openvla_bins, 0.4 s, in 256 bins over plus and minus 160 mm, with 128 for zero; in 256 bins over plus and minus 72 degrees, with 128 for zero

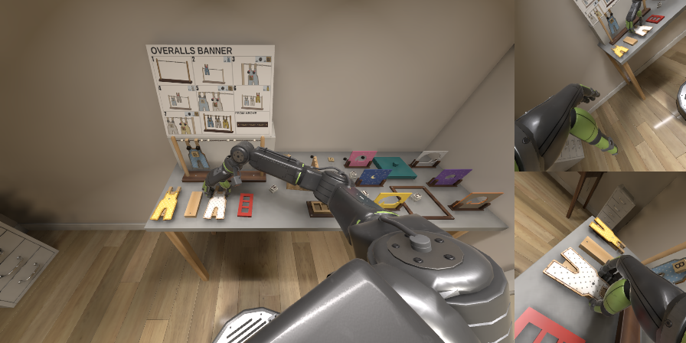R -150 92 679, 0 72 70, -100 3 -3, 46, tips 15 17 124, 21 79 126, 4 78 125, -13 75 122, -27 76 109. L -570 269 185, 0 71 70, -11 70 -71, 96, tips 15 12 123, 21 -106 124, 4 -106 125, -13 -107 122, -28 -104 102. Base. Head -30 44. Camera 562, 0 -72 -69

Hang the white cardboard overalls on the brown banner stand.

128 120 119 128 128 128 80 128 130 128 128 125 127 128 125 128 128 127 128 128 125 128 128 128 128 128 128 128 255 128 128 128 128 128 128 128 128 128 128 128 128 128 128 128 128 128 128 128 128
